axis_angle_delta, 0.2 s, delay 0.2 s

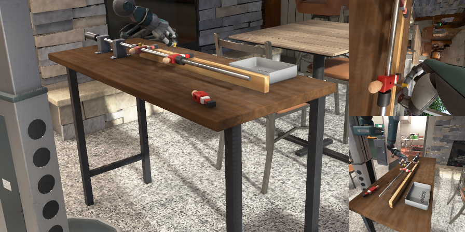R 463 -209 109, 23 -67 -70, 95 32 0, 2, tips 19 34 106, 21 57 109, 6 46 61. Base. Camera -785 -1286 442, 70 62 -34, 65 -76 -6

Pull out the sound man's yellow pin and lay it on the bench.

position: -1.0 -0.5 -0.1; rotation: 0.69 -0.31 -0.66 12.4; gripper: 0.0; thumb: 0.0 0.3 -0.2; index: -0.1 -0.7 -0.5; middle: 0.0 0.0 0.1
base: 0.0 0.0 0.0
